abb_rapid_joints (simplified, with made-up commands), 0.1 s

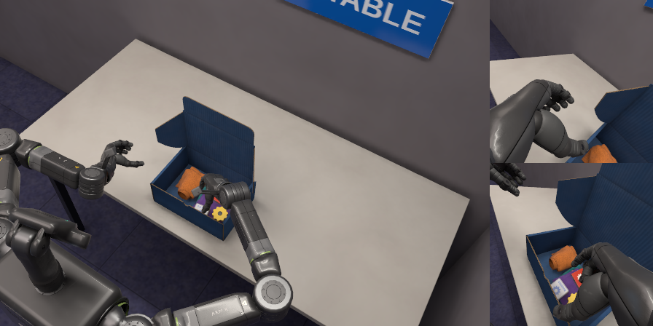R joints 93 43 -88 97 100 -48 16, 504 -62 998, -19 29 -94, 75 66 5, 49, tips 15 3 125, 15 90 126, 6 44 74, -10 40 66, -22 39 60. L joints 87 50 -85 137 25 -105 162, 485 192 1055, 75 -32 -58, -40 -92 0, 66, tips 15 -6 125, 21 -87 126, 4 -87 126, -13 -88 122, -27 -90 109. Torso joints 283. Base. Camera -141 -565 2297, 52 29 -81, 54 -84 4
T_ROB_R: MoveAbsJ [92.9,42.7,-88.5,97.0,99.8,-48.4,15.9], v10, fine, tool0;
T_ROB_R: g_MoveTo 48.7;
T_ROB_R: Set_thumb [15.1,3.2,124.8];
T_ROB_R: Set_index [15.1,90.1,125.6];
T_ROB_R: Set_middle [6.1,43.6,74.3];
T_ROB_R: Set_ring [-9.8,40.2,65.9];
T_ROB_R: Set_little [-21.6,38.9,59.6];
T_ROB_L: MoveAbsJ [86.7,50.4,-85.0,136.6,25.1,-104.9,161.5], v10, fine, tool0;
T_ROB_L: g_MoveTo 66.1;
T_ROB_L: Set_thumb [14.6,-6.4,124.6];
T_ROB_L: Set_index [21.0,-87.5,125.6];
T_ROB_L: Set_middle [4.1,-87.4,125.6];
T_ROB_L: Set_ring [-12.6,-87.8,121.7];
T_ROB_L: Set_little [-27.4,-90.2,108.8];
Set_torso [283.1];
Set_base [0.0,0.0,0.0];

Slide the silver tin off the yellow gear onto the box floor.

T_ROB_R: MoveAbsJ [91.8,40.0,-88.0,93.3,103.0,-50.4,5.5], v150, fine, tool0;
T_ROB_R: g_MoveTo 48.2;
T_ROB_R: Set_index [15.2,89.9,125.5];
T_ROB_R: Set_middle [6.1,43.7,73.9];
T_ROB_R: Set_ring [-10.3,40.3,66.6];
T_ROB_R: Set_little [-21.2,39.2,60.2];
T_ROB_L: MoveAbsJ [86.6,50.4,-85.1,136.6,25.0,-104.9,161.6], v10, fine, tool0;
T_ROB_L: g_MoveTo 66.5;
T_ROB_L: Set_thumb [14.7,-6.2,124.6];
T_ROB_L: Set_middle [4.2,-87.9,125.6];
T_ROB_L: Set_ring [-12.5,-88.0,121.7];
T_ROB_L: Set_little [-27.3,-90.1,108.9];
Set_base [-0.1,0.0,0.0];
